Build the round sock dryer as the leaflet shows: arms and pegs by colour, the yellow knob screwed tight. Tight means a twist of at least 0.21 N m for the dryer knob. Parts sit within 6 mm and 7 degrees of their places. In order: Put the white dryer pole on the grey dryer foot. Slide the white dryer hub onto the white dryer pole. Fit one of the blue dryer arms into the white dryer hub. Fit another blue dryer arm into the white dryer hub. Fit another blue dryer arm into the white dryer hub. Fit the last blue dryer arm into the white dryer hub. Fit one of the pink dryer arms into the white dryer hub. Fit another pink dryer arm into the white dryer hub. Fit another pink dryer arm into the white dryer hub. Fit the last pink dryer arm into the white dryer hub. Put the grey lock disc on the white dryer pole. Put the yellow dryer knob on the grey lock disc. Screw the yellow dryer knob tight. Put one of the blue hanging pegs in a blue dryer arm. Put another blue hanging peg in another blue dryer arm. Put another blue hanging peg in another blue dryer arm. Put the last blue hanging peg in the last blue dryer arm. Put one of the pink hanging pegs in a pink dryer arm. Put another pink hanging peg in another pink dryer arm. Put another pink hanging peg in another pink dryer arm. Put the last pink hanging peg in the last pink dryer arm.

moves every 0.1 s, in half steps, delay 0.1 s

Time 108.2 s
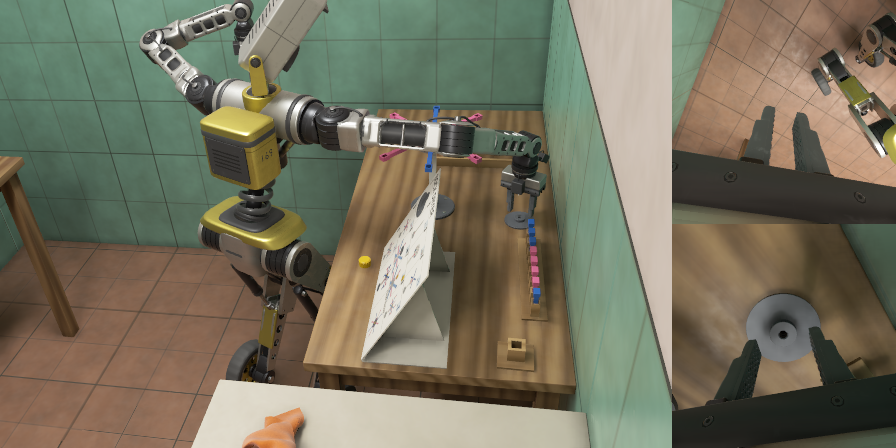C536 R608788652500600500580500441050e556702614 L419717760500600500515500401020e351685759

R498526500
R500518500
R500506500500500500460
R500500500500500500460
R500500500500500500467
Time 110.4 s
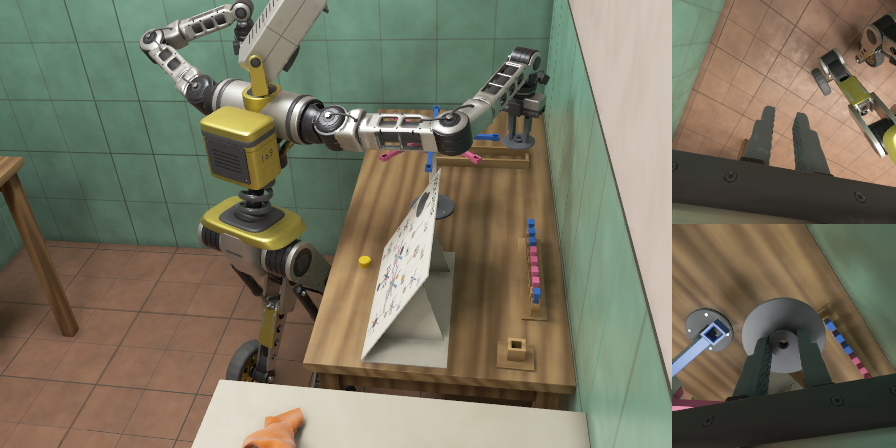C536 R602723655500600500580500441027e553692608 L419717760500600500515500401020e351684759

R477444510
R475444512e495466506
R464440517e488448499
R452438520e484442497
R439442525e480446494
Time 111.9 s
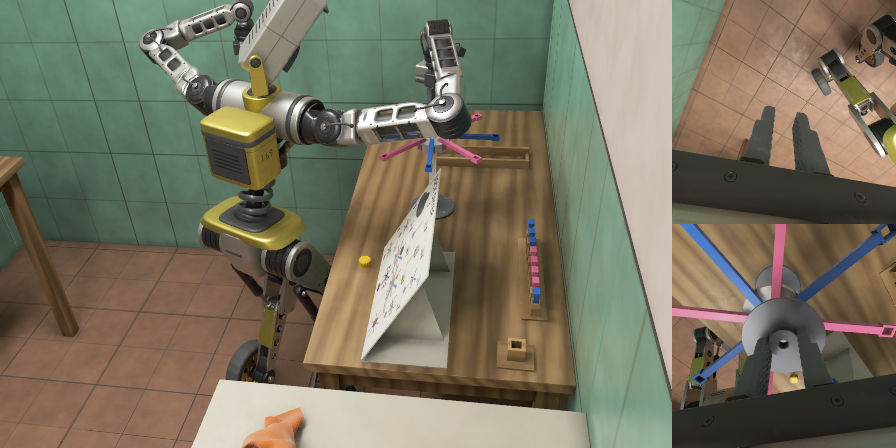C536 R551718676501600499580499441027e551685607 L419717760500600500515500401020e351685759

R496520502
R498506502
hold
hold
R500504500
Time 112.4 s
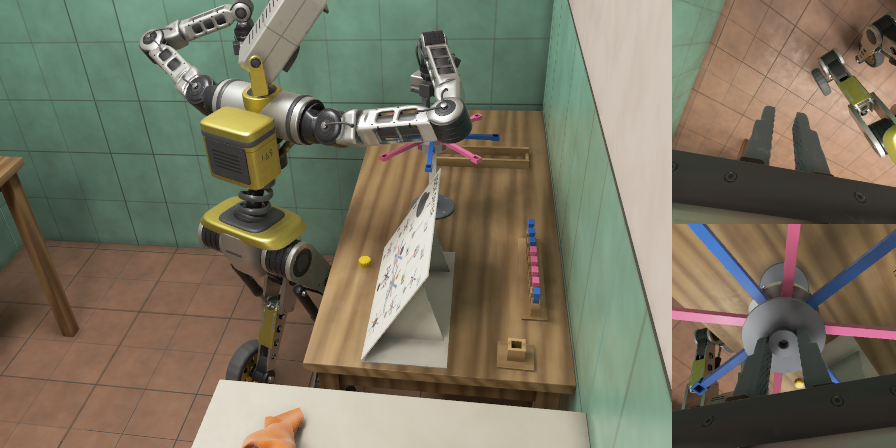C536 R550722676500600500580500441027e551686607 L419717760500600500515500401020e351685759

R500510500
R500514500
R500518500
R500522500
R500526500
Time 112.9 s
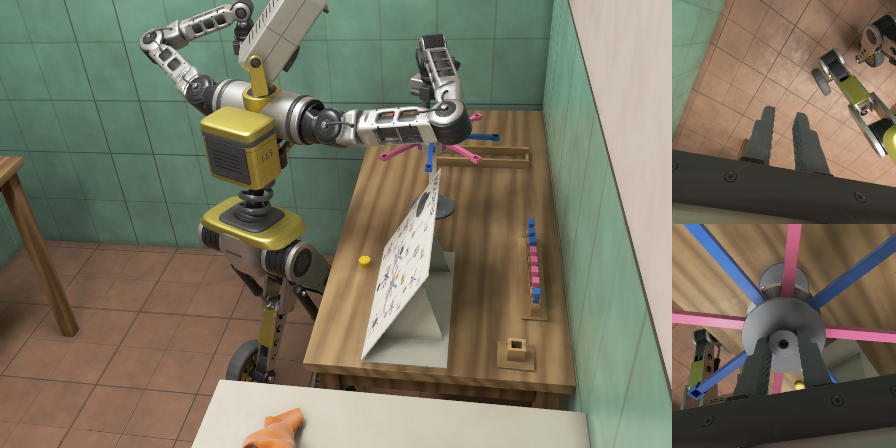C536 R550725676500600500580500441027e551688606 L419717760500600500515500401020e351685759

R500524500
R500516500
R500508500
hold
hold
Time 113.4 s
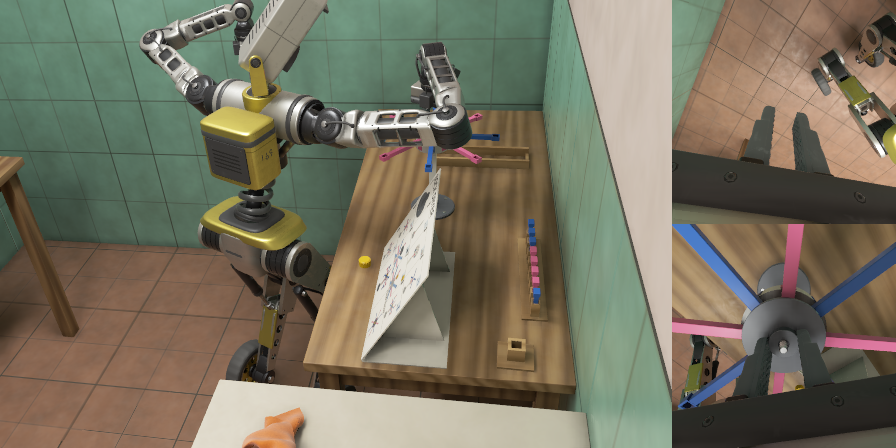C536 R550730676500600500580500441027e552689606 L419717760500600500515500401020e351685759

R500502500500500500515
hold
hold
hold
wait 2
R500474500
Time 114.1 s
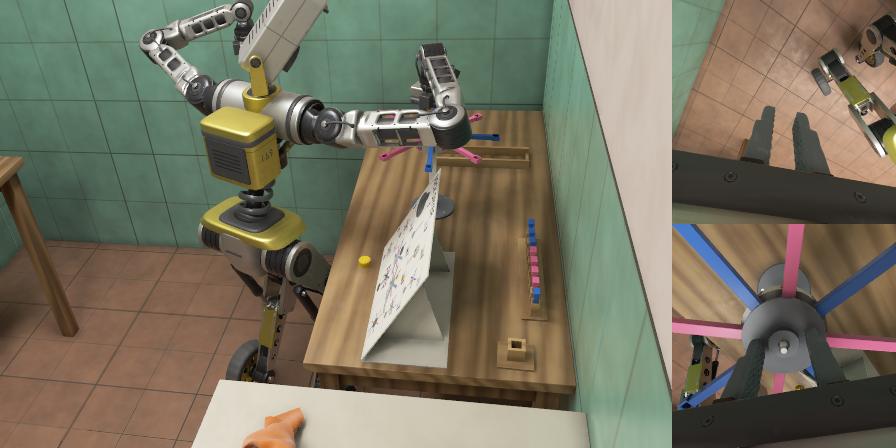C536 R550730676500600500580500441042e552690605 L419717760500600500515500401020e351685759

R500448500
R500440502
R500446502
R500468500
hold
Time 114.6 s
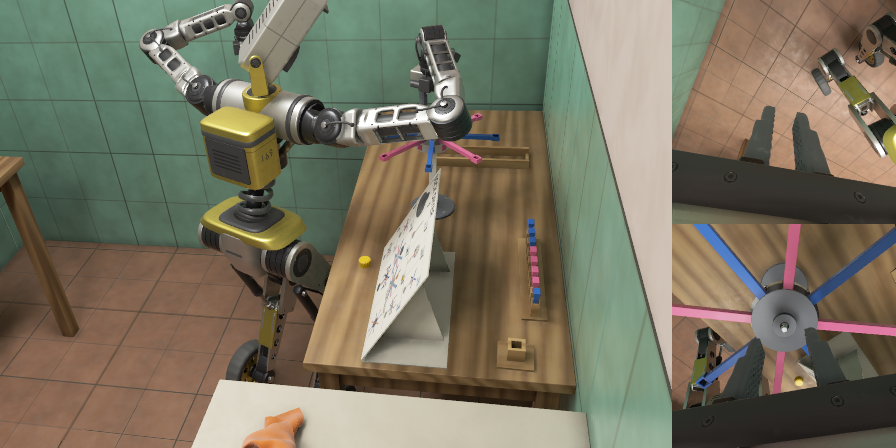C536 R550717676500600500580500441042e551685608 L419717760500600500515500401020e351685759

hold
hold
B500500497
B499500490
B497500479
R500500498 B495500468
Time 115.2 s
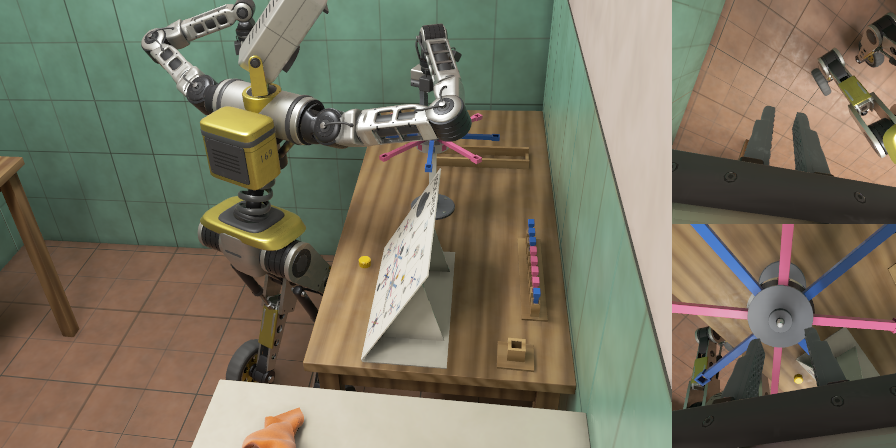C536 R550717672500600500579500438042e550685604 L422717760500600500512500401020e354685761

B494500458
R500500498 L502500500 B493500448
R500500498 B492501440
B491501433
B490501428
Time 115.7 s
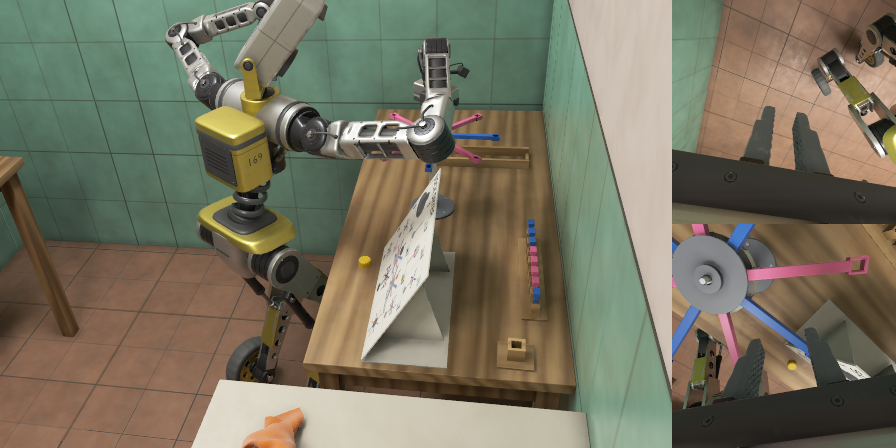C536 R547717645500600500564500424042e533685578 L441717757500600500491500400020e374685772

B489500424
B489500422
B489501421
L502500499 B490501422
L500500500 B490501425
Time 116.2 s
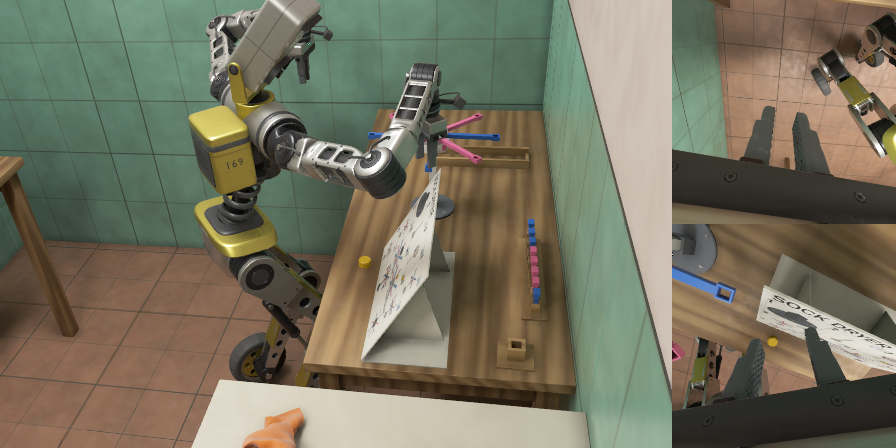C536 R534717608500600500539500408042e501685547 L465717746500600500463500407020e405684780

B490501430
B491501435
B492500442
B493500450
B495500460
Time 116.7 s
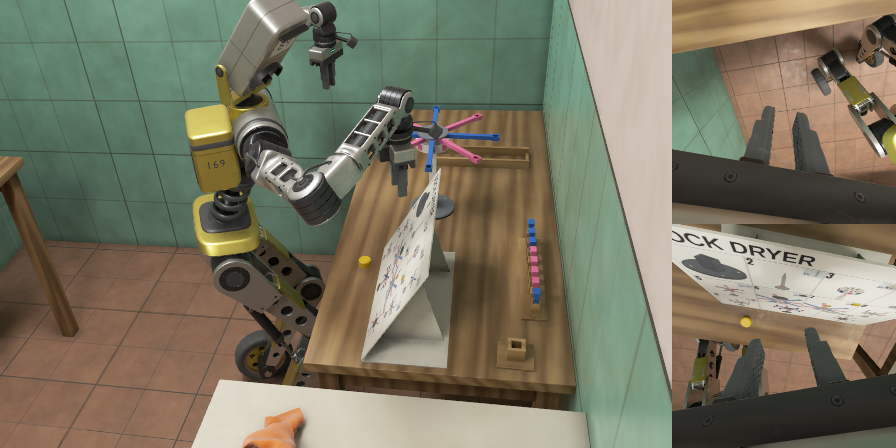C536 R517717582500600500517500401042e470685531 L482717733500600500442500419020e431684779

L498500501 B496500470
R501500502 B497500481
R501500502 B499500491
L499500501
hold
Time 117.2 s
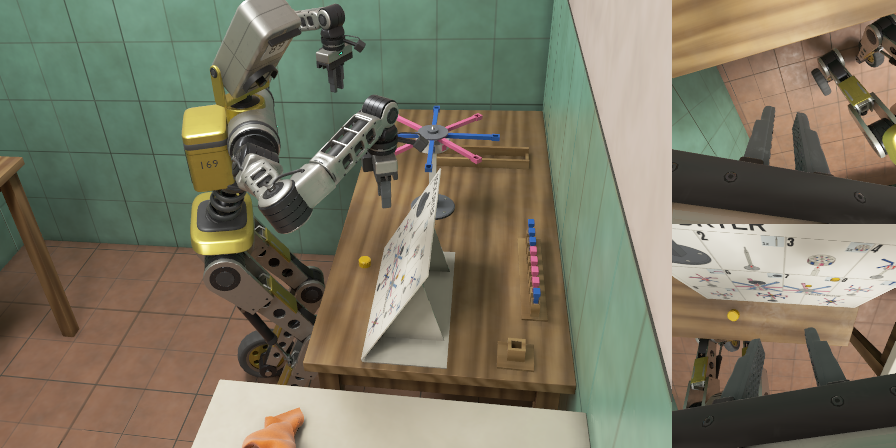C536 R511717575500600500510500401042e462685528 L485717728500600500437500422020e438685778

hold
R500500500
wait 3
E507500
E529500
E561500
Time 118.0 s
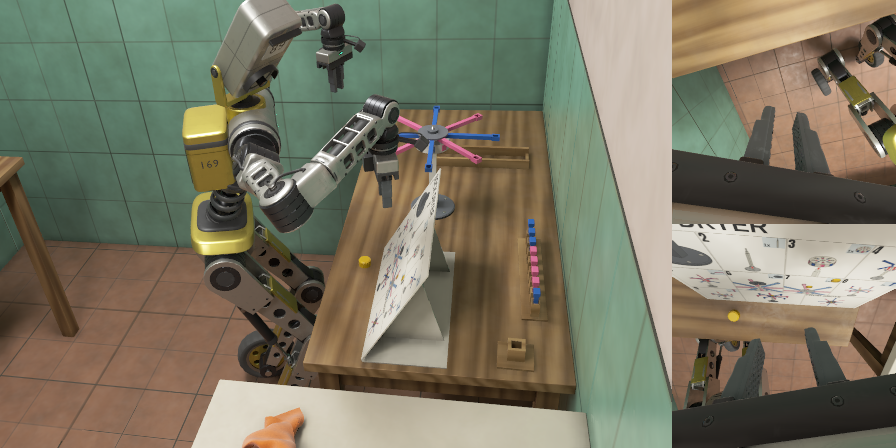C536 R511717576500600500510500401042e462685528 L485717728500600500437500422020e438685778

E590500
E603500
E596500
E569500
hold
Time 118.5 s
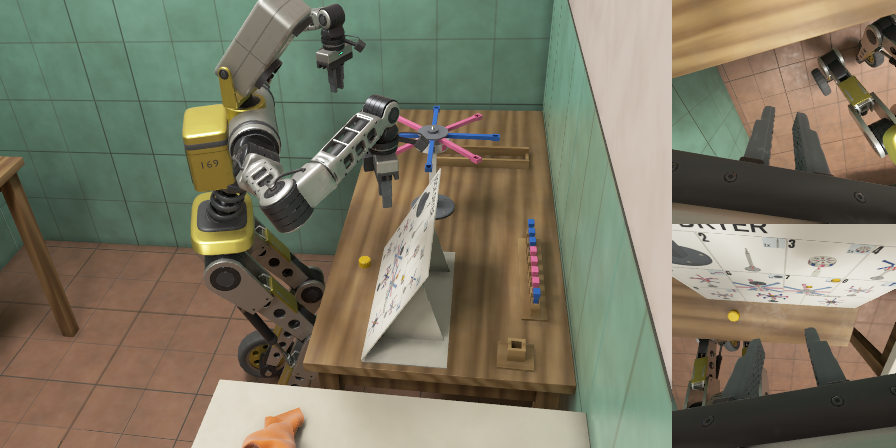C536 R511717576500600500510500401042e462685528 L485717728500600500437500422020e438685778

hold
hold
hold
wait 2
R500504502500498500500
R496518511500484500500
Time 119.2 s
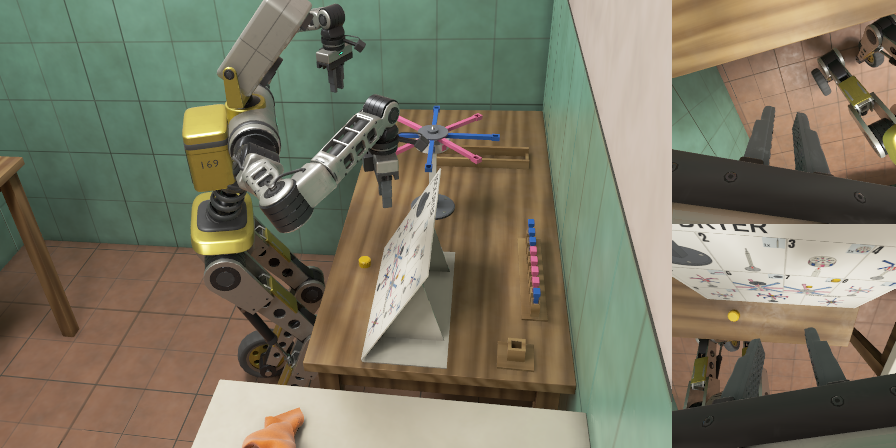C536 R511717576500600500511500401042e462685528 L485717728500600500437500422020e438685778

R492538522500466500500
R486560535500444500500
R484574546500424500513
R484578547500412500500
R484576546500406500500e520498509
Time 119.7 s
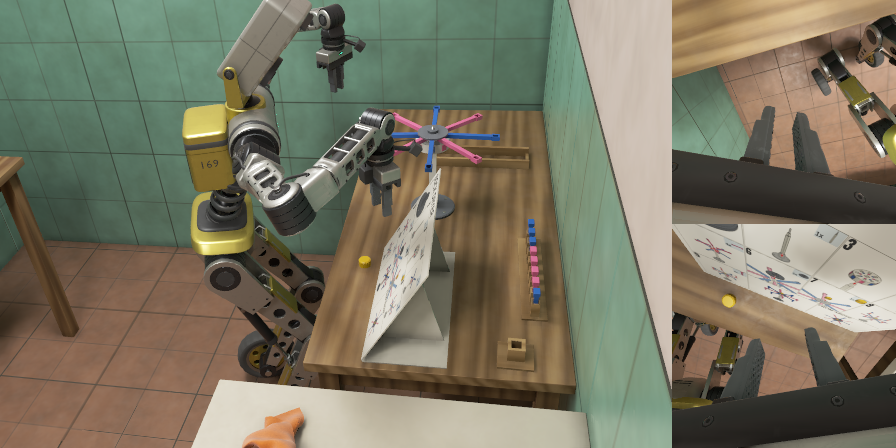C536 R508732584500600499556499417055e465687528 L485717728500600500437500422020e438685778

R483574544500406500500
R485572543502406500500
R485570541502406500500
R485568541500406500500
R485568541500406500500
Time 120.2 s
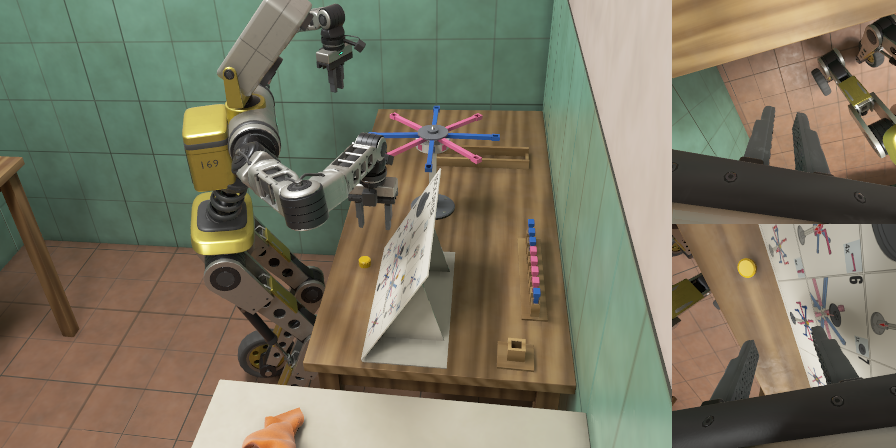C536 R504752596500600500600500491055e474687533 L485717728500600500437500422020e438685778

R485570543502406500500
R485574543502406500500e552520531
R484578546500406500500e560530538
R484580546500412500500
R485580543500420500500
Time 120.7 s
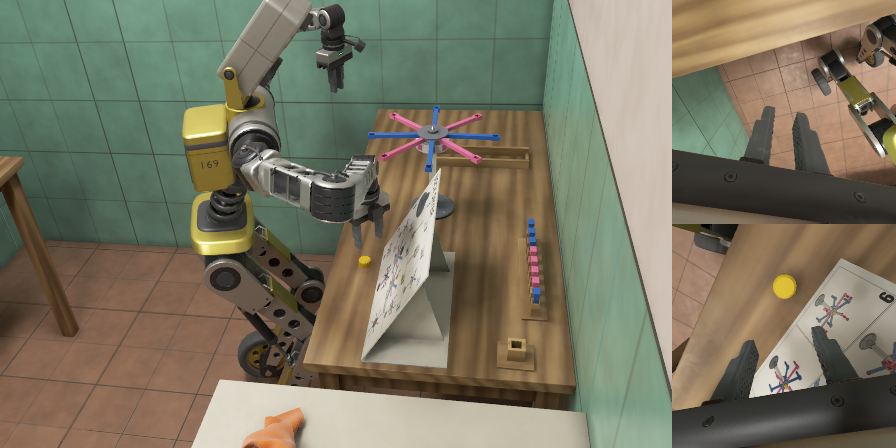C536 R499772608500600500570500572055e489693543 L485717728500600500437500422020e438685778

R487568533500446500500
R491548520502472500500
R497524509502490500500
hold
hold
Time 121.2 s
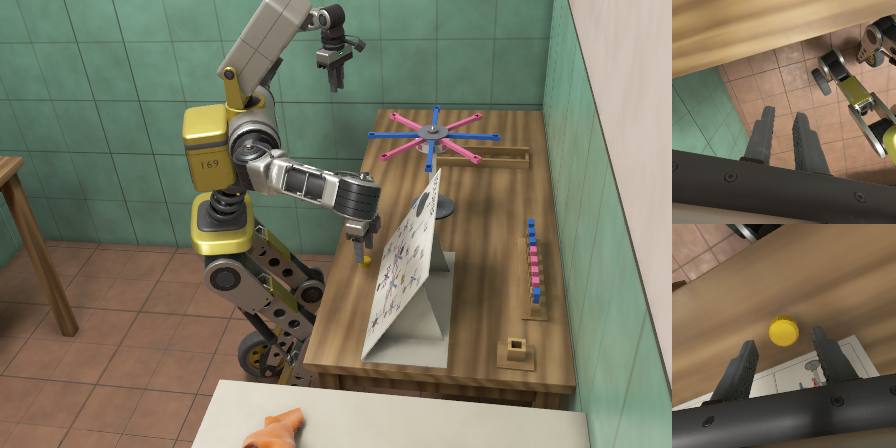C536 R497785614500600500540500591055e496698550 L485717728500600500437500422020e438685778

hold
hold
R500514500
R498530498e502530500
R498536498e500534502
R500530500e503522504
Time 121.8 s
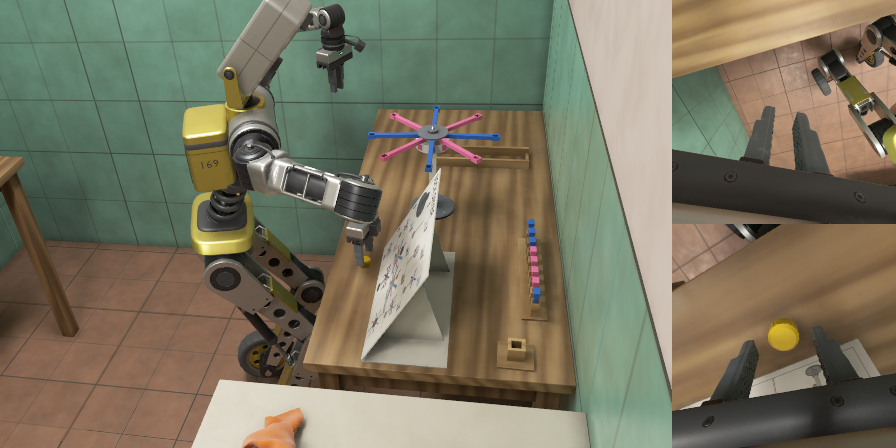C536 R497789614500600500541500591055e496702550 L485717729500600500437500422020e438685778

R500518500e503510504
R500506500500500498460e500506500
R500500500500500500460
R500500500500500500465
hold
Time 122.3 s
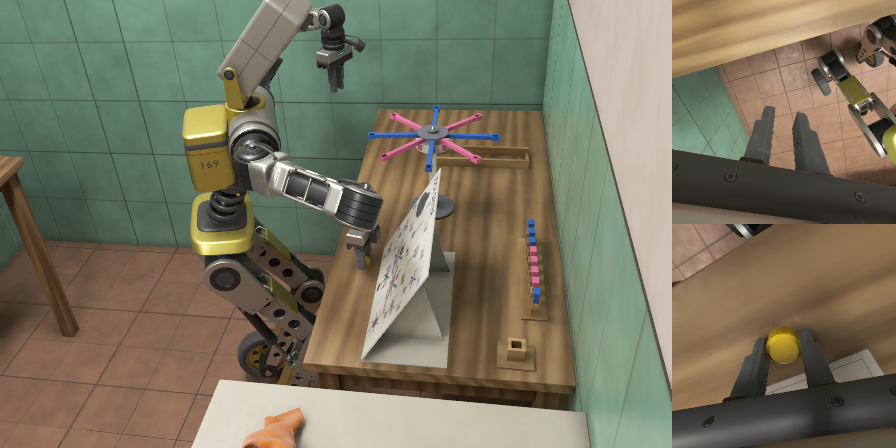C536 R497793614500600500541500591031e497704550 L485717728500600500437500422020e438685778

hold
hold
R500478502500498500500
R503454504500496500500
R508426509500488500500
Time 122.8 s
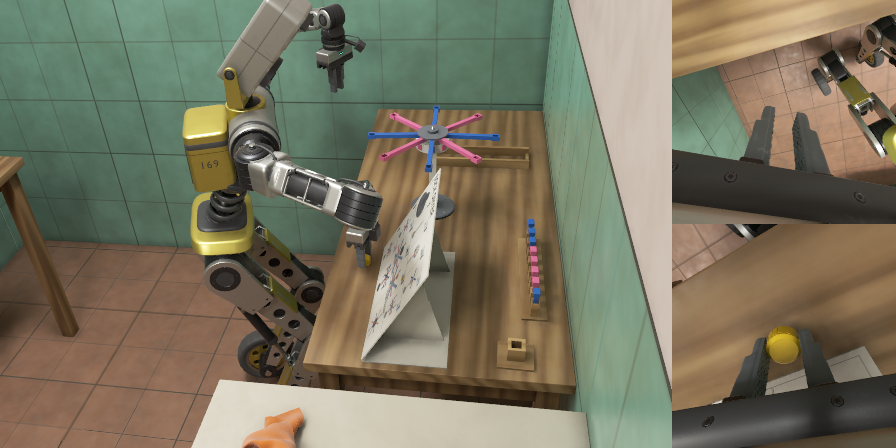C536 R497788614500600500539500592031e496702549 L485717728500600500437500422020e438685778

R515406518500480500500
R526396530500476500500
R531396539498472502500e513436526
R536398544498468502500
R541398550500468500500
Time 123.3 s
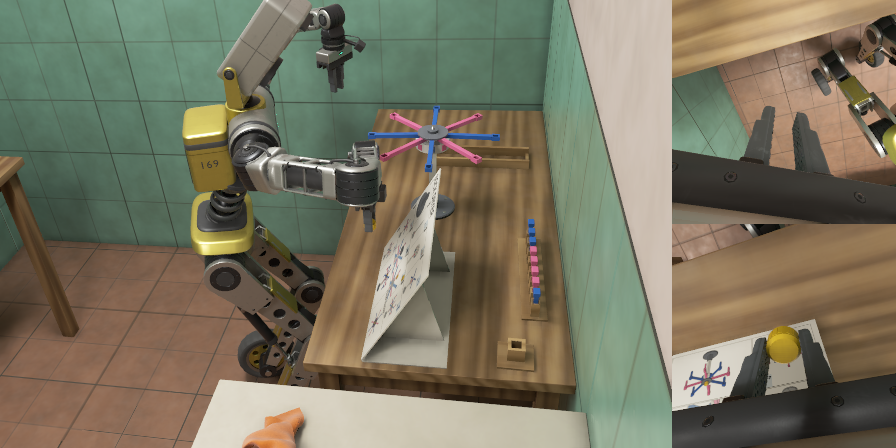C536 R504761623500600500517500599031e497687553 L485717729500600500437500422020e438685778

R544402551500466500500
R544404553500464500500
R547408557500464500500
R551414562500464500500e517460562
R556420565500466500500
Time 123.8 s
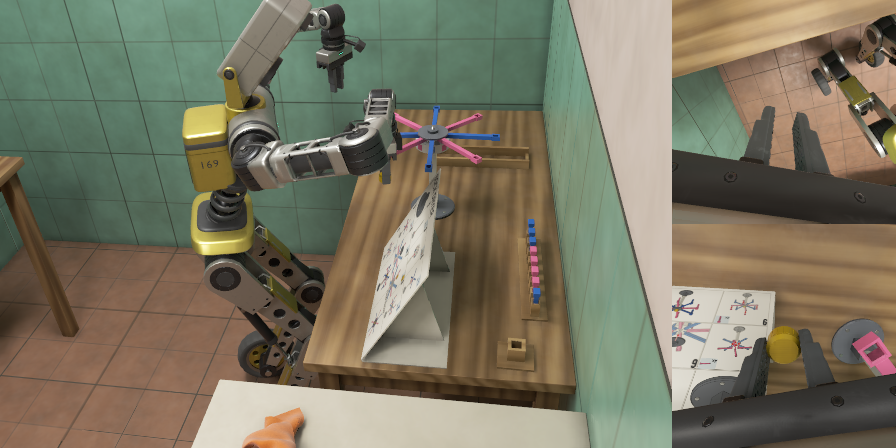C536 R518733639500600500480500598031e502676567 L485717728500600500437500422020e438685778

R559426571500466498500
R564440576502466498500
R569454581502466500500
R574472587500470500500
R574488588500472498500
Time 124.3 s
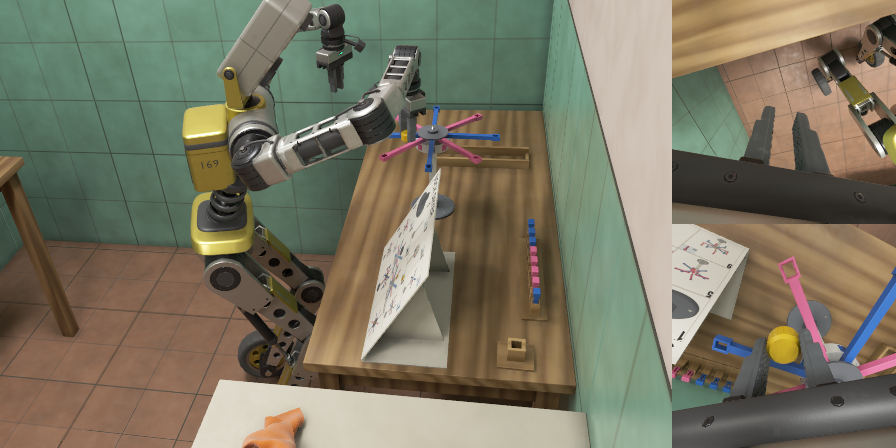C536 R535720659499600500454500589031e507673593 L485717728500600500437500422020e438685778

R571502583500476498500
R565510572502480498500
R548516553501488496500
R530518533499496496500
R517512515
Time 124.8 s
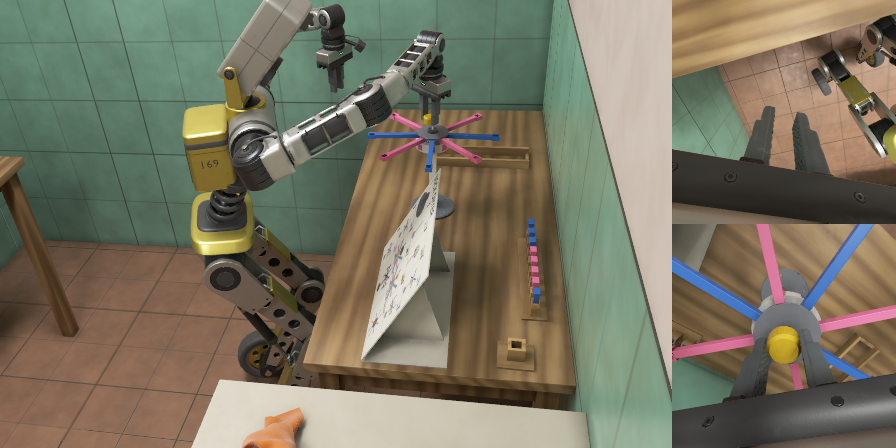C536 R548722676500600500441500581031e506679619 L485717729500600500437500422020e438685778

hold
R502502500
hold
hold
R502506500
R504512499
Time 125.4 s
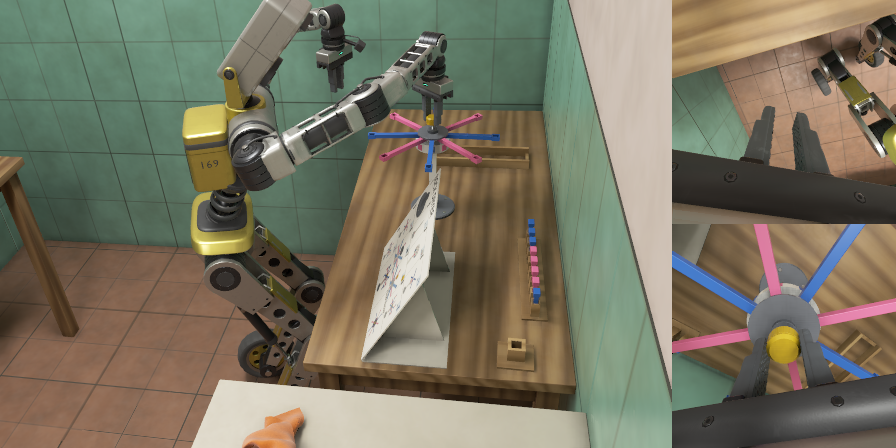C536 R549723676500600500441500581031e506679620 L485717728500600500437500422020e438685778

R502514500
R500514500
R500512500
R500510500
hold
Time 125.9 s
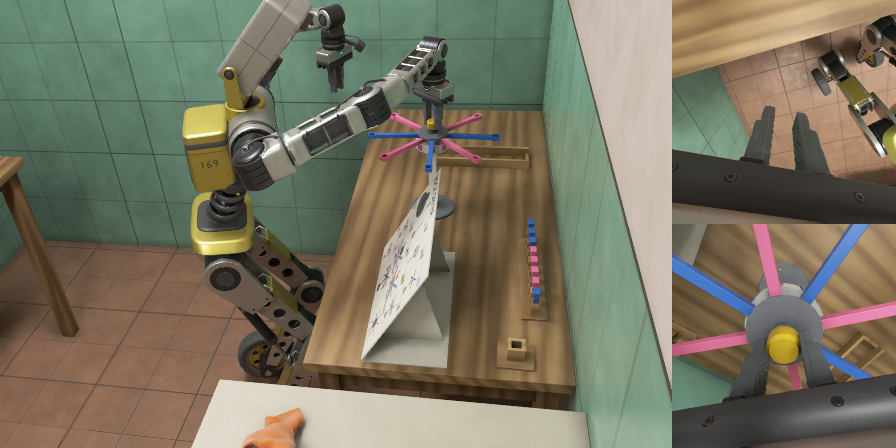C536 R550726676500600500441500581031e506681619 L485717728500600500437500422020e438685778

hold
R502502500500530500500
R502502500500562500500
R500502500500588500500
R500502500500608500500
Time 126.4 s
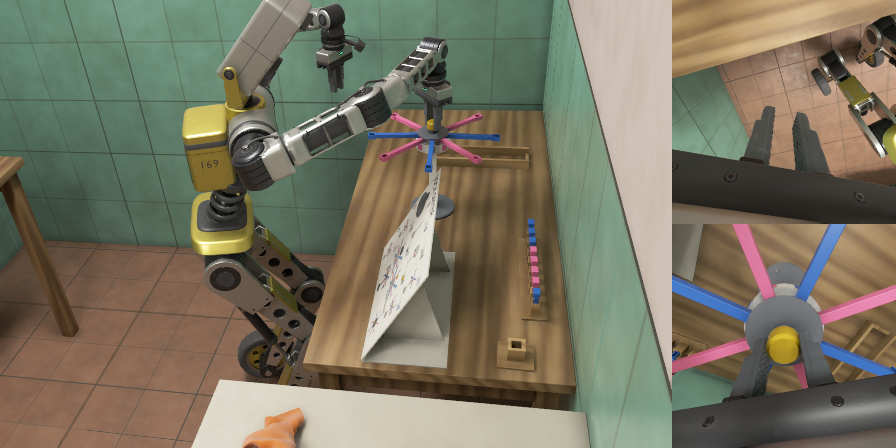C536 R550726676500600500468500595031e506681619 L485717728500600500437500422020e438685778

R500502500500616500500
R500502500500618500500e496488501
R500502500500618500500
R500502500500618500500
R500502500500618500500
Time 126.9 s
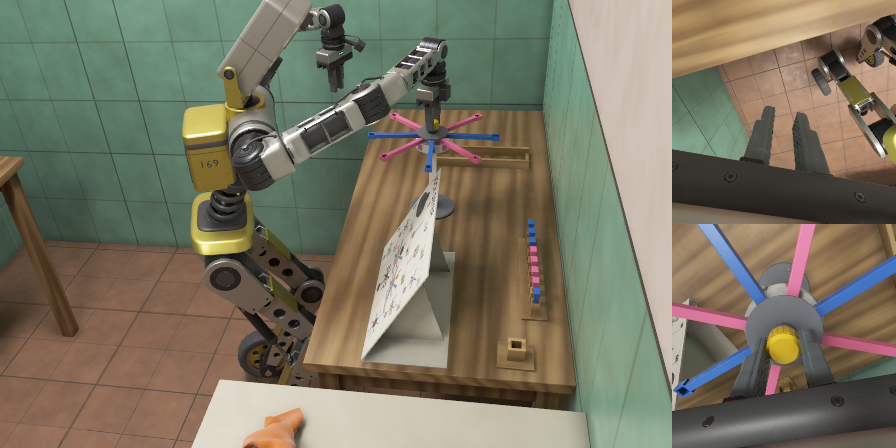C536 R550726676500600500569500573031e506678620 L485717728500600500437500422020e438685778

R500502500500618500500
R500502500500618500500
R500502500500618500500
R500502500500616500500
R500502502500616500500
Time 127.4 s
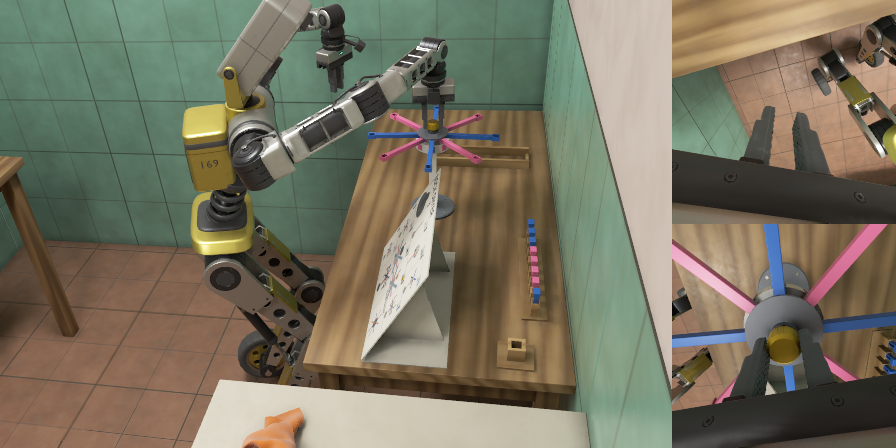C536 R550726676500600500596500472031e505677620 L485717728500600500437500422020e438685778

R500502502500618500500e493488505
R500502500500618500500
R500502500500618500500
R502502500500618500500
R502502500500618500500
